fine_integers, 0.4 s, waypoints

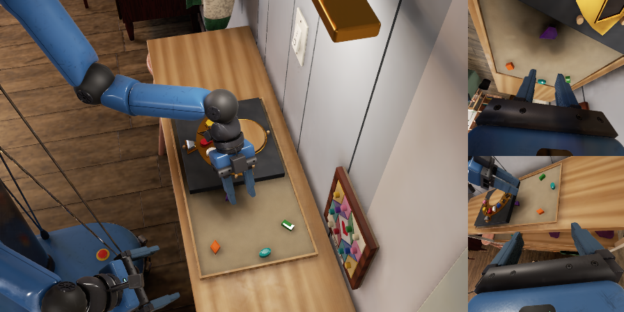R 497 -161 989, 49 65 -58, 64 -72 -28, 94. L 605 87 961, 30 -37 -88, 77 63 0, 39. Base. Camera 752 -556 1981, -15 58 -80, 97 25 0
49725,-16096,98914,-22868,-6889,-9945,9400,60505,8737,96060,11451,24158,-2924,3867,0,0,0

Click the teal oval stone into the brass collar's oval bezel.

49737,-16119,98895,-22859,-6889,-9946,9400,67862,-178,94704,10842,24261,-2881,3867,8,-10,-2
